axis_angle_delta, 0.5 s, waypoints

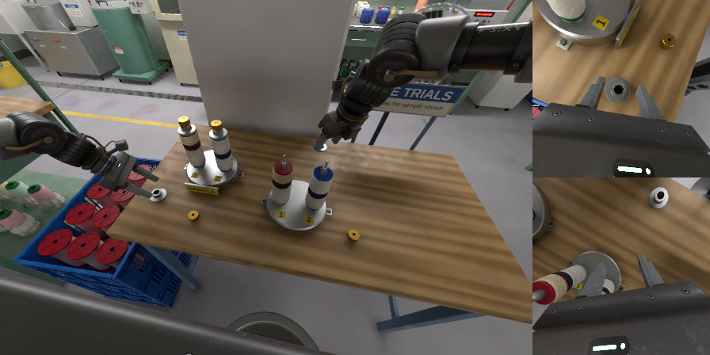R 619 -74 181, 24 20 -95, 63 -78 -1, 56. L 456 455 54, 16 -60 -79, -97 -25 0, 56. Base. Head 11 49. Camera 127 15 559, 65 12 -75, 19 -98 0

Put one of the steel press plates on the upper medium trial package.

right position: 15.2 -1.0 -7.5; rotation: 0.09 -0.27 -0.96 33.4
left position: 0.0 0.0 0.0
base: 0.0 0.0 0.0
